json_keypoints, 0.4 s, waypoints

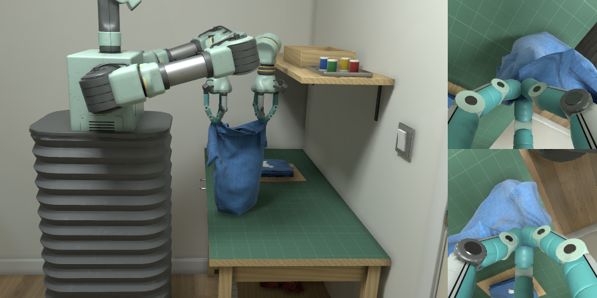R 350 123 354, -1 0 -100, -55 84 0, 0, tips 0 -5 147, 6 2 148, -8 6 146. L 511 142 355, 0 0 -100, -46 -89 0, 2, tips 0 7 147, 5 -6 147, -11 -5 146. Base. Camera 278 -1345 672, 6 96 -28, 100 -6 3
{"right": {"points": [350.2, 123.3, 473.8, 355.0, 115.1, 353.8, 344.1, 131.8, 353.9], "thumb": [0.0, -5.4, 147.3], "index": [6.4, 2.4, 148.2], "middle": [-7.5, 6.4, 145.9]}, "left": {"points": [511.5, 142.0, 475.1, 506.5, 132.0, 355.1, 516.4, 151.1, 355.0], "thumb": [0.0, 6.5, 147.2], "index": [5.4, -5.7, 147.4], "middle": [-10.8, -4.9, 145.5]}, "base": [0.0, 0.0, 0.000]}

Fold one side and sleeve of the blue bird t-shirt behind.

{"right": {"points": [350.0, 125.0, 473.7, 364.8, 101.2, 353.6, 333.8, 148.6, 353.8], "thumb": [0.0, 21.1, 128.0], "index": [-28.3, -16.4, 117.1], "middle": [22.0, -12.8, 121.0]}, "left": {"points": [511.3, 143.5, 475.1, 499.3, 119.8, 355.2, 523.3, 166.3, 355.0], "thumb": [0.0, -20.4, 129.0], "index": [-25.4, 15.2, 118.4], "middle": [19.8, 10.8, 122.0]}, "base": [0.0, -0.1, 0.000]}
